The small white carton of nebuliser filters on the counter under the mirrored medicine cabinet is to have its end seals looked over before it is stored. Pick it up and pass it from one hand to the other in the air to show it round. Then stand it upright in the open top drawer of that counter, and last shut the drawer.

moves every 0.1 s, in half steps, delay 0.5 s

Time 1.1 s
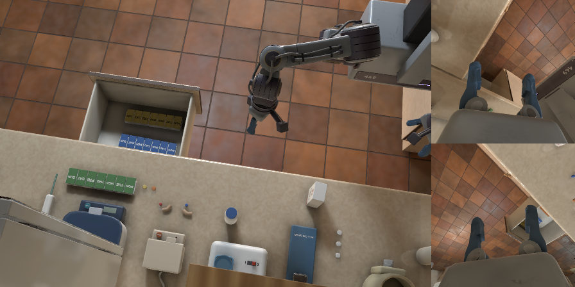C571 R528787363501599490432493427072e582723388 L629773345487599501478496597072e690721375

hold
B500498500
B499493500
B498485500
B496477500
B495470500
B495463499
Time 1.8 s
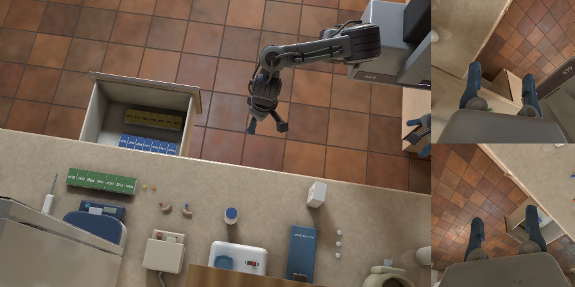C571 R528787363501599490432493427072e582723388 L629773345487599501478496597072e689721375

B494457499
B493451500
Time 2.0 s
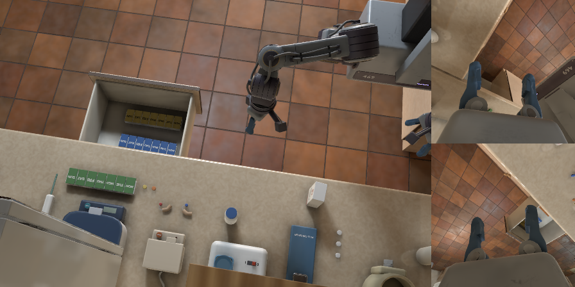C571 R525787364501599490432493427072e579723389 L626773346487599501478496597072e687721376

B492446500
B491441499
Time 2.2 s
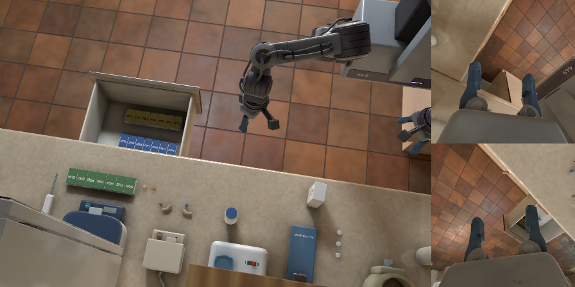C571 R521787366501599490432493427072e577723390 L622773348487599501478496597072e684721376

B491437499
B491435499
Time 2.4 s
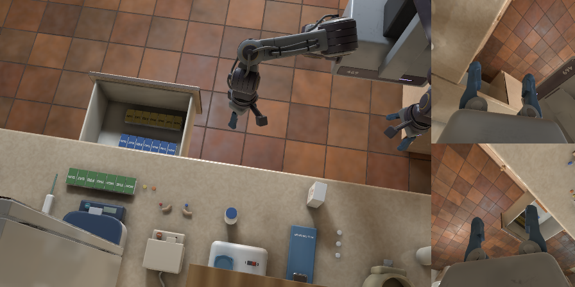C571 R510787369501599490432493427072e564723394 L611773351487599501478496597072e671721380

B490433500
B490431500
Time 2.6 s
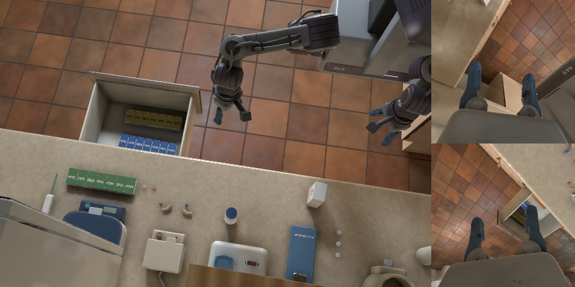C571 R499787373501599490432493427072e553723397 L600773355487599501478496597072e660721384

B490429499
B490430499
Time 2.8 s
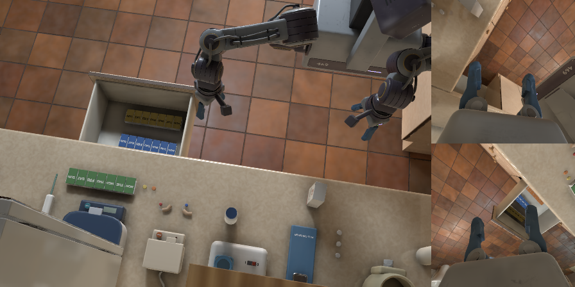C571 R485787377501599490432493427072e539723402 L586773359487599501478496597072e647721388

B490431499
B490433499
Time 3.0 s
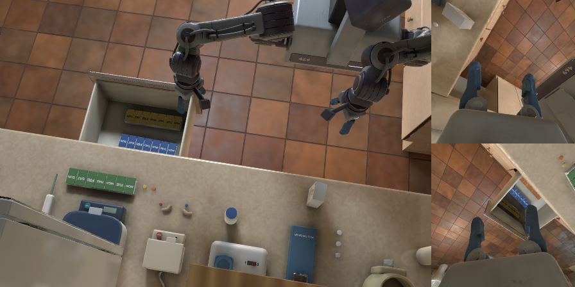C571 R471787382501599490432493427072e525723406 L572773363487599501478496597072e633721392

B490435500
B491438500
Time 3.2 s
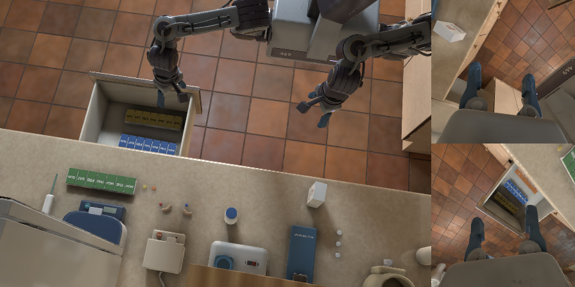C571 R456787387501599490432493427072e510723411 L557773368487599501478496598072e617721397

B492443499
B492448499
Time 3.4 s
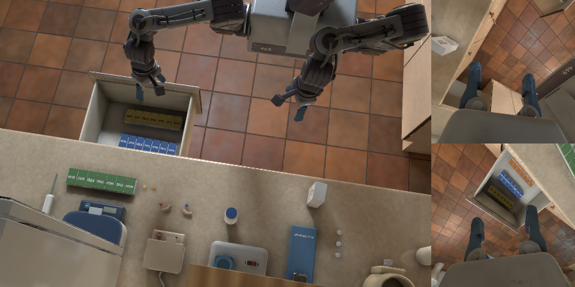C571 R444787390500599490432493427072e503723413 L546773372487599501478496598072e610721399

B493453500
B494458500
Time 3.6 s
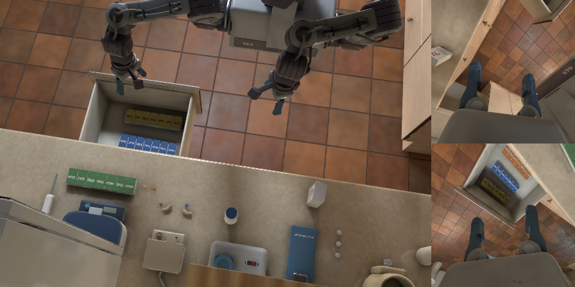C571 R427787396500599490432493427072e481723420 L528773378487599501478496598072e589721406

B495465500
B496472499
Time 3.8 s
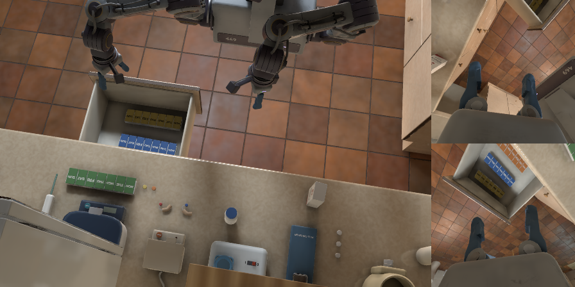C571 R417787399500599490432493427072e475723422 L519773381487599501478496598072e582721408

B497479499
B498486500
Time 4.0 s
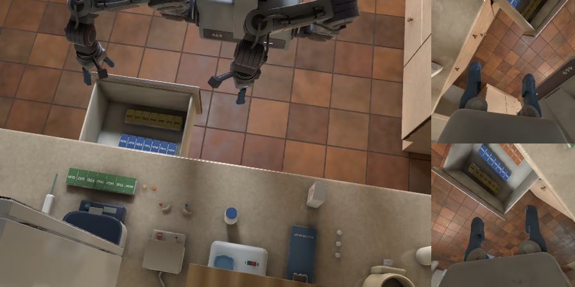C571 R407787403500599490431493428072e464723426 L508773384487599501478496598072e571721412

hold
hold
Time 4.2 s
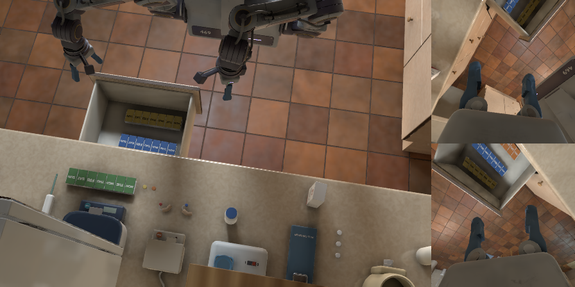C571 R396787406500599490431493428072e451723430 L498773387487599501478496598072e558721416

hold
hold
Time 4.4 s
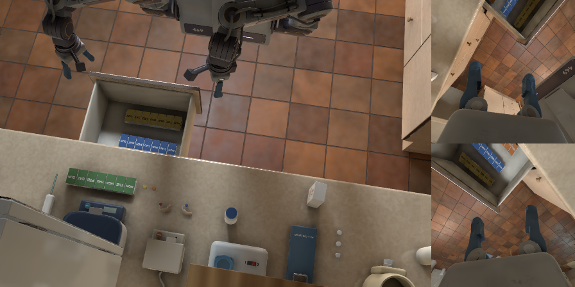C571 R391787408500599490431493428072e446723432 L493773389487599501479496598072e553721417

hold
L501500498
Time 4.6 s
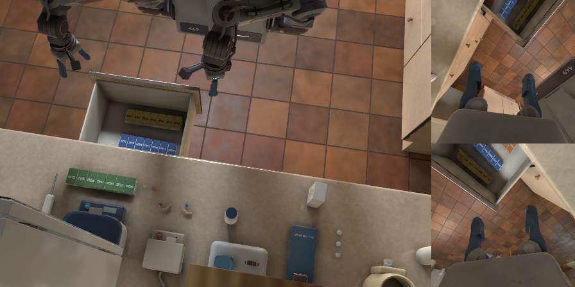C571 R390787408500599490431493428072e445723432 L491773389487599501479496598072e552721418

L505498491498498503500
L514494473494496508500
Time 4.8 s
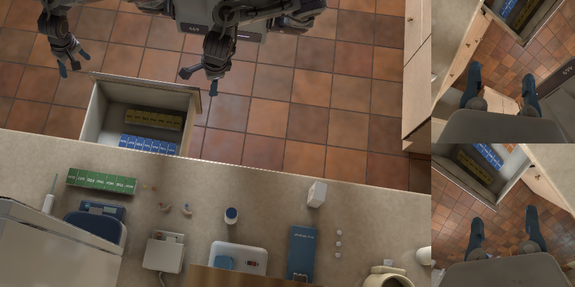C571 R391787408501599490431493428072e445723432 L492773389487599501478496598072e552721418

L529490449487492513500
L548488421481488521500
L568486399475484526500
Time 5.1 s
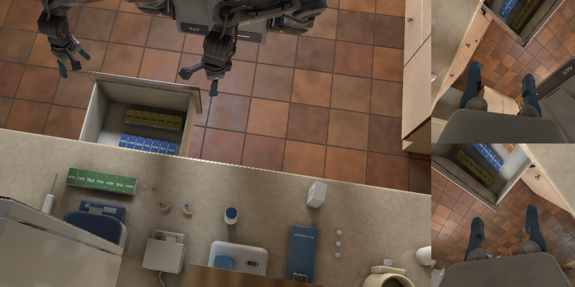C571 R390787408500599490431493428072e445723432 L492773389487599501479496598072e552721418

L590488377468478531500
L612496364465472536500
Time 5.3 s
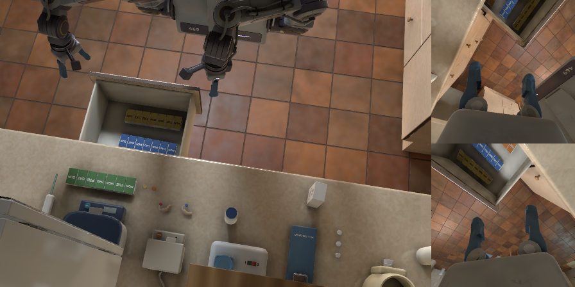C571 R390787408500599490431493428072e445723432 L492773388485599500478497597072e553721418

L634506356463466537500e636550497
L655522359462460539500
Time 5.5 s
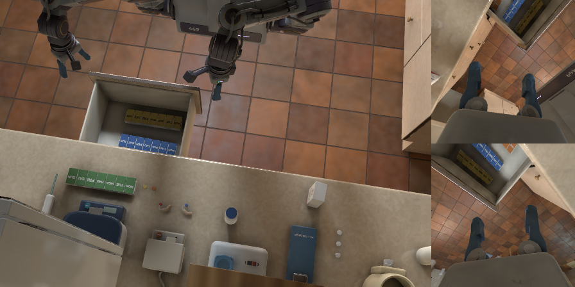C571 R390787408500599490431493428072e445723432 L495772382481598495475500597072e558722416

L668540367462454539500
L676562383463450537500
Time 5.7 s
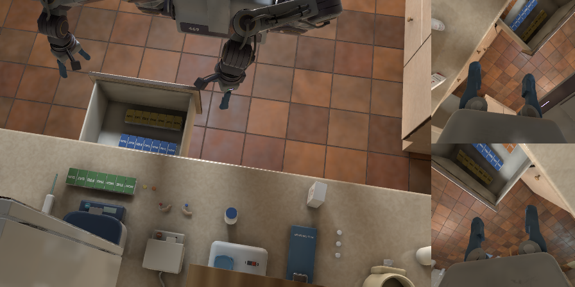C571 R390787408501599490431493428072e445723432 L500771376475596489472504596072e561722416

L679584403465446536500
L670602427470444535500
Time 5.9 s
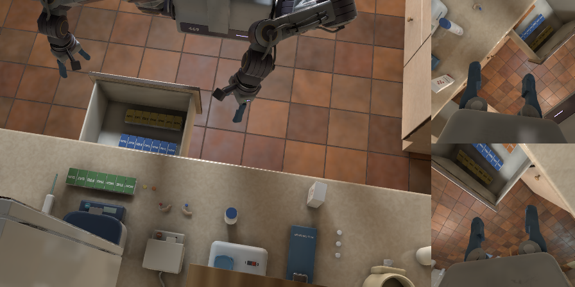C571 R390787408501599490431493428072e445723432 L511771361465590475461510592072e576727414

L658614450476442532500
L638622472481444528500
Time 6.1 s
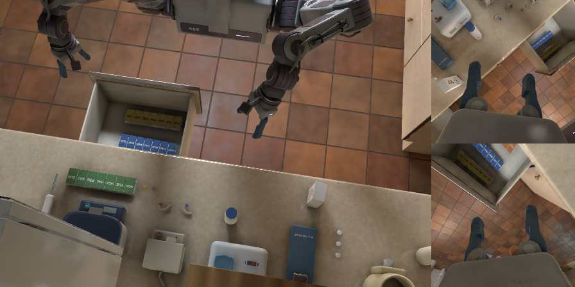C571 R390787408501599490431493428072e445723432 L524773350459582461449514585072e588733414

L616624491486446525500
L595620505490450523500
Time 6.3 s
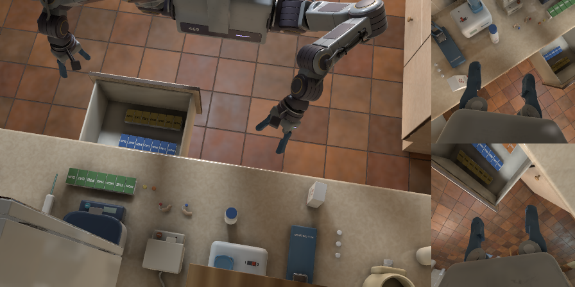C571 R390787408501599490431493428072e445723432 L538779341457574448436516575072e599742415

L572608515495456519500
L554592519498464516500
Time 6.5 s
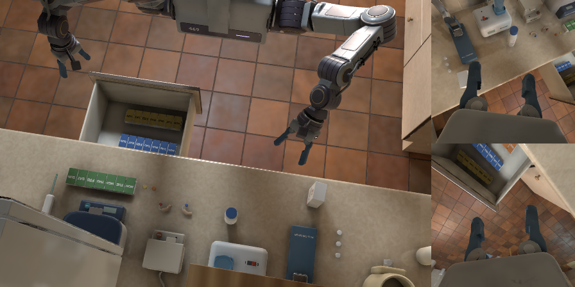C571 R390787408501599490431493428072e445723432 L552788336459565436424514564072e608753419

L537574518500472513500
L523552516500478510500
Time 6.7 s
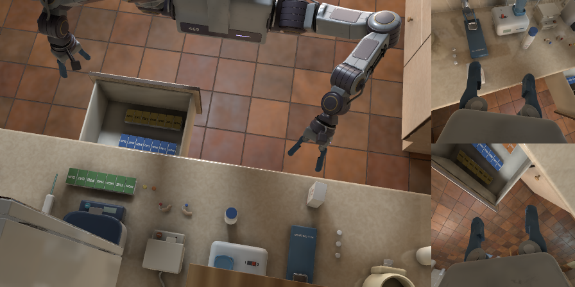C571 R390787408501599490431493428072e445723432 L562797334464560428415510551072e614764422

L513530510
hold
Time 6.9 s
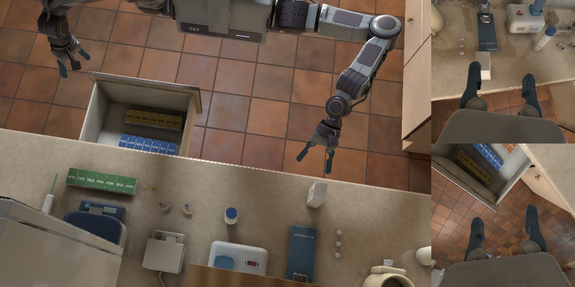C571 R390787408501599490431493428072e445723432 L567804334469557424409507542072e616769424

hold
hold
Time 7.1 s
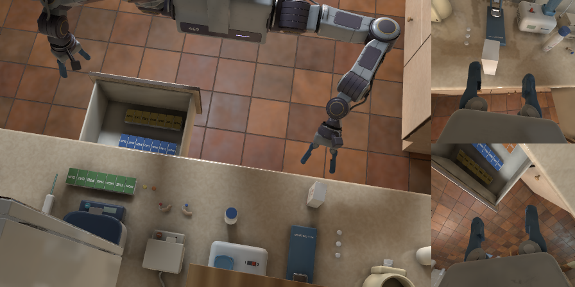C571 R390787408500599490431493428072e445723432 L572813336475555420405502531072e619780429

hold
L501506496
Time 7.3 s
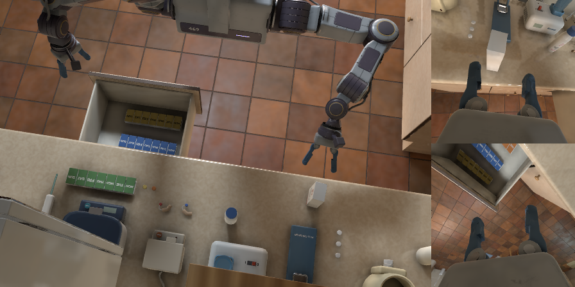C571 R390787408500599490431493428072e445723432 L573816337478554419404500526072e619783431

L501512488
L501526473
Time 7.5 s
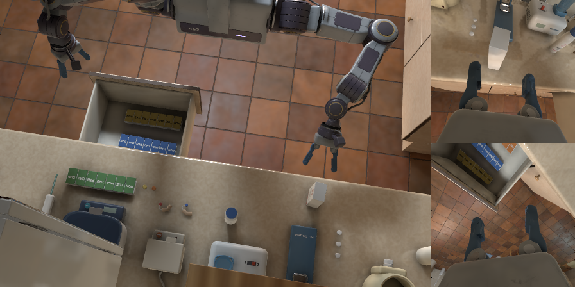C571 R390787408500599490431493428072e445723432 L574817337478554419403500526072e619784431

L502540458
L502552446
L502558441
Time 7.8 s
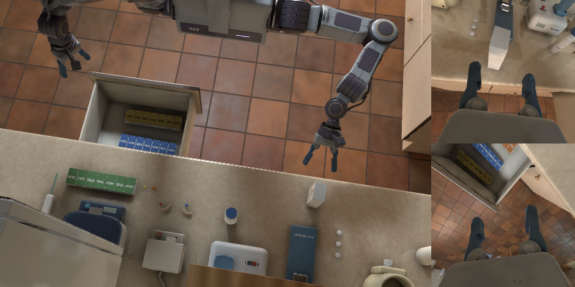C571 R390787408500599490431493428072e445723432 L574817337478554419403500526072e619784431

L499560439498502499500
L495560441
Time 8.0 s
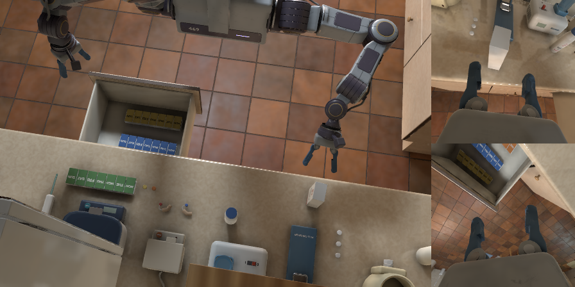C571 R390787408500599490431493428072e445723432 L574818336478554419403500526072e619781430

L492552448
L490542457500500500460
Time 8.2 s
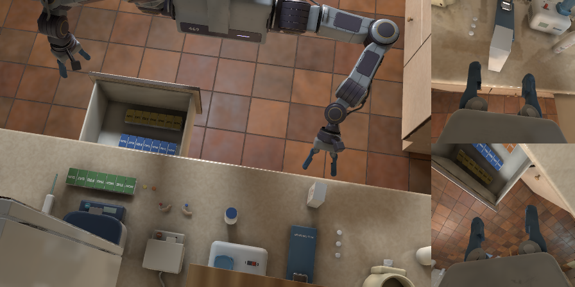C571 R390787408500599490431493428072e445723432 L574822333478555419403500526072e617776425

L492530471500500500460
L495518484500500500460
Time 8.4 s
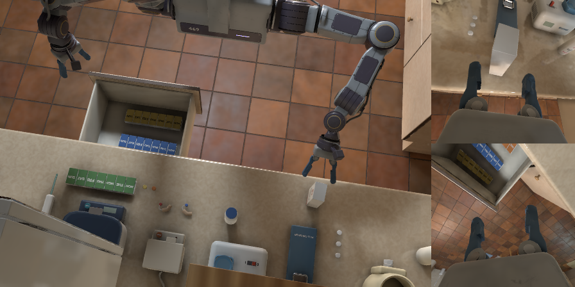C571 R390787408500599490431493428072e445723432 L574826328479555419403500525072e614771418

L497508490500500500460
L500502497500500500460
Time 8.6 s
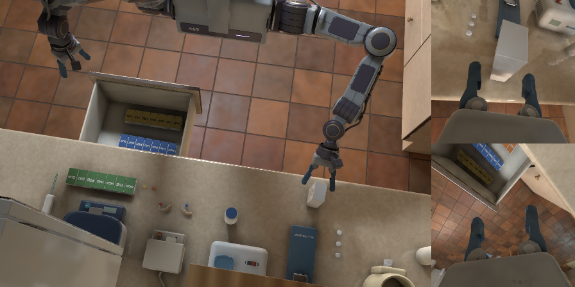C571 R390787408500599490431493428072e445723432 L574831323478555419403500526072e610769412

L501502498500500500460
L500500500500500500460
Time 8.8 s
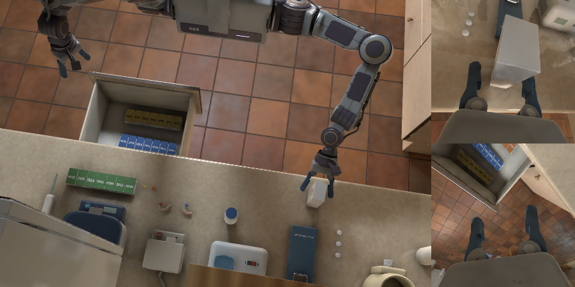C571 R390787408500599490431493428072e445723432 L573835320478555419403500526072e608769408

L500500500500500500463
hold
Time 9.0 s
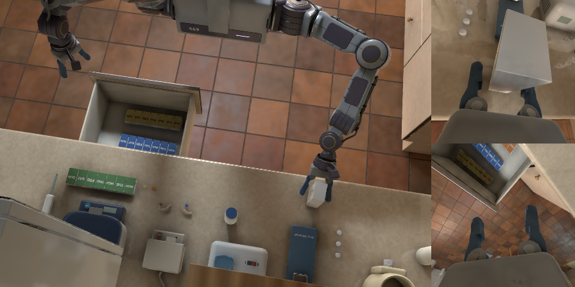C571 R390787408500599490431493428072e445723432 L573836318478555419403500526059e607770407

hold
hold
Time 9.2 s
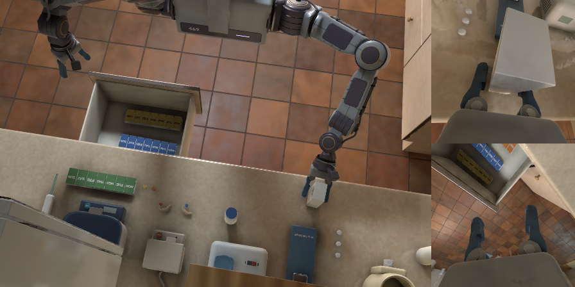C571 R390787408500599490431493428072e445723432 L572836318478555419403500526046e607770407

hold
R505502496 L499492502
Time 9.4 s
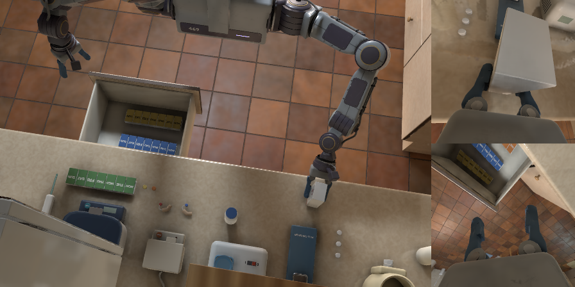C571 R390787408500599490431493428072e445723432 L573836318478555419404500526035e607770407

R512502491498498496500 L496482505
R532508479496492492500 L482460514498502499500
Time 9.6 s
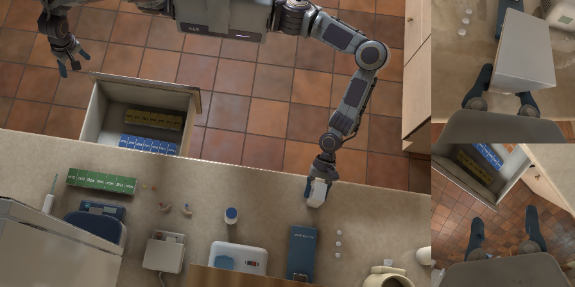C571 R390787408500599490431493428072e445723432 L573836318478555419403500526035e607770407

R549512467494488485500 L460442525498506499500
R567514456489480479500 L432432539496518495500
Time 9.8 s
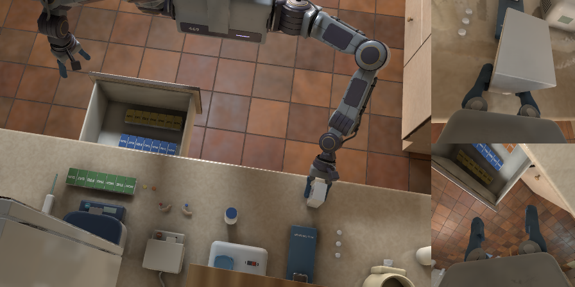C571 R390787408500599490431493428072e445723432 L573836318478555419403500526035e607770407

R579516450485476473500 L408434547493530492500
R589514447482470468500e480488523 L390444554490540490500
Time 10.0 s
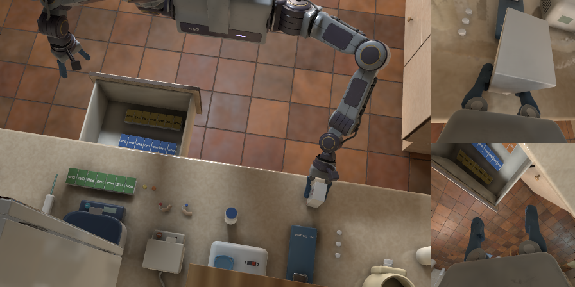C571 R391787408501599490431493428072e445723432 L572836318478555419404500526035e607769407

R593514448480468467500 L380454557489546489500
R596512451479466466500 L375462560489548489500
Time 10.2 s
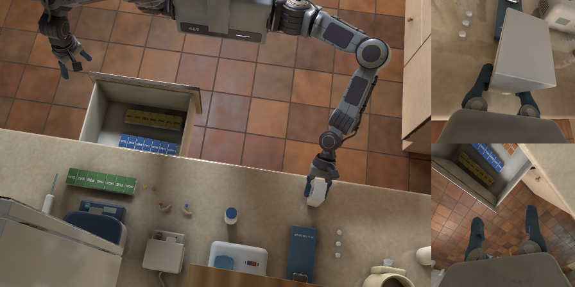C571 R392788407502599489432494427072e445723432 L572834319478555419404500526035e607769408

R597512453477466467500e471494518 L372470560489550489500
R598510455476466466500 L371476562489550489500
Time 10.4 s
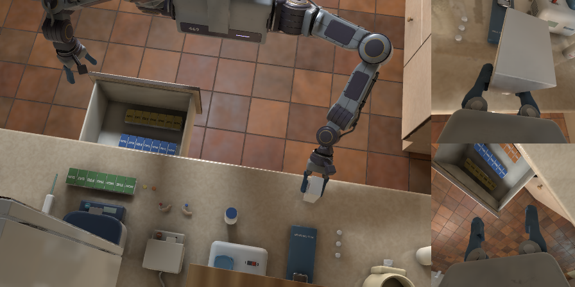C571 R399789402510599486437495423072e445723433 L566827323475554420405502531035e609766411

R599506457474466468500 L371480562489550489500
R599506460473466469500e472500506 L370484564489550489500
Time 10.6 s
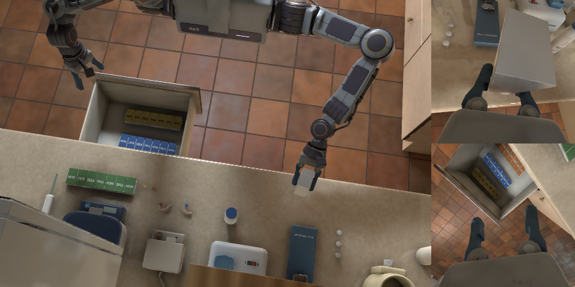C571 R406791398519597483443497418072e443722435 L557822327468553421409506541035e609764412

R599504463472466471500e475502503 L371488565490552487500
R600504466471466472500e478504496 L371492565490552487500
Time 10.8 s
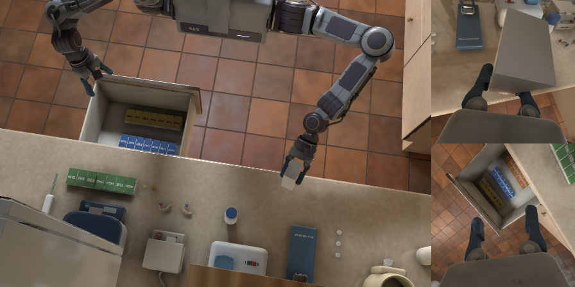C571 R411791395527594480448497414072e442722435 L549820331462552423414510550035e609763412

R601502467471466472500e478508493 L371494565489550489500
R602502470470466474500e476510489 L371496565489550489500
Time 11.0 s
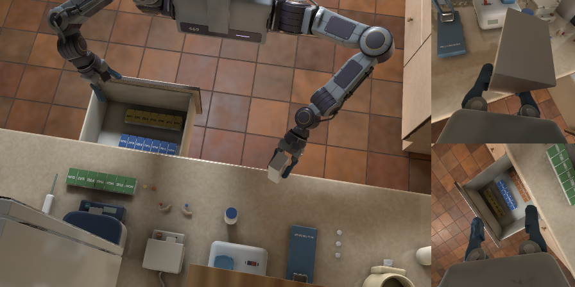C571 R421793390540589477459495409072e439721436 L537818337451550429424515563035e605760409

R602502473468466476500e479514484 L370498566489550489500
R601500474468466476500e483514479 L372502568489550489500
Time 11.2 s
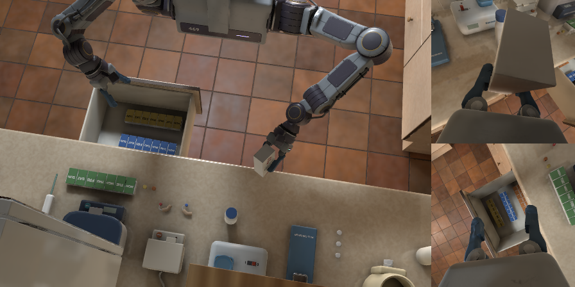C571 R429793387549583475467491406072e437721437 L526816342444550434434520572035e602758405

R600500476469468478500e480516480 L376502566489550489500
R590500479472472481500e483516479 L388504560489550489500
